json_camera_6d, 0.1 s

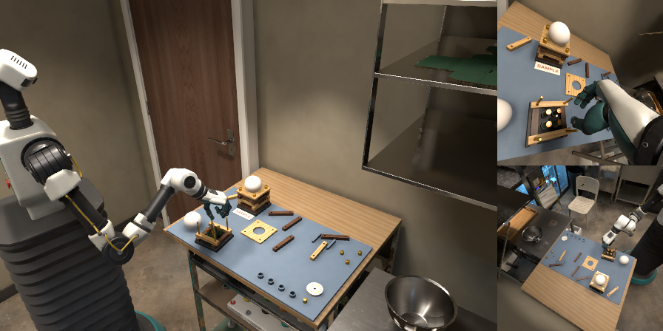R -118 188 1404, 4 87 50, 92 -23 33, 25, tips 15 27 124, 24 66 125, 6 67 125, -10 41 66, -21 40 59. Base. Camera 983, -5 -87 -48
{"arm": {"position": [-0.118, 0.188, 1.404], "rotation": [-0.398, -0.441, 0.805, 0.916, -0.233, 0.326], "gripper": 0.025, "thumb": [0.015, 0.027, 0.124], "index": [0.024, 0.066, 0.125], "middle": [0.006, 0.067, 0.125], "ring": [-0.010, 0.041, 0.066], "little": [-0.021, 0.040, 0.059]}, "base": [0.000, 0.000, 0.000]}

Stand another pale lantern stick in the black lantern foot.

{"arm": {"position": [-0.118, 0.185, 1.409], "rotation": [-0.398, -0.437, 0.807, 0.916, -0.231, 0.327], "gripper": 0.025, "thumb": [0.015, 0.027, 0.124], "index": [0.024, 0.066, 0.125], "middle": [0.006, 0.067, 0.125], "ring": [-0.010, 0.041, 0.066], "little": [-0.021, 0.040, 0.059]}, "base": [0.024, 0.035, 0.000]}
